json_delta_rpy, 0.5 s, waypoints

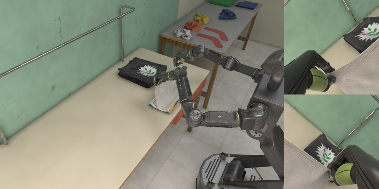R 668 -119 1022, 27 3 -96, 96 10 28, 0, tips 14 44 123, 22 49 125, 6 50 128, -12 47 122, -27 61 108. L 672 135 1010, 28 -3 -96, -95 10 -29, 0, tips 12 -43 123, 22 -49 125, 7 -52 127, -12 -47 122, -28 -49 109. Base. Camera 93 1306 1968, 40 -66 -63, -84 -54 3

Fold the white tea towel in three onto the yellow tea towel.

{"right": {"position": {"x": 38.1, "y": -0.7, "z": -37.5}, "rotation": {"roll": -0.3, "pitch": 2.0, "yaw": -0.4}, "thumb": {"thumb_x": 6.2, "thumb_y": 33.0, "thumb_z": -18.5}, "index": {"index_x": -3.4, "index_y": -21.8, "index_z": -11.3}, "middle": {"middle_x": -0.7, "middle_y": -13.9, "middle_z": -8.2}, "ring": {"ring_x": 0.0, "ring_y": 0.9, "ring_z": 0.0}, "little": {"little_x": 0.0, "little_y": 0.0, "little_z": -0.1}}, "left": {"position": {"x": 38.0, "y": -0.4, "z": -38.0}, "rotation": {"roll": 0.3, "pitch": 2.1, "yaw": -0.1}, "thumb": {"thumb_x": 8.0, "thumb_y": -33.7, "thumb_z": -18.5}, "index": {"index_x": -3.2, "index_y": 21.7, "index_z": -11.5}, "middle": {"middle_x": -2.0, "middle_y": 14.2, "middle_z": -8.2}, "ring": {"ring_x": 0.0, "ring_y": -0.3, "ring_z": 0.0}, "little": {"little_x": 0.3, "little_y": -0.7, "little_z": 0.0}}, "base": {"forward": 0.1, "left": 0.2, "turn_left": 0.0}}
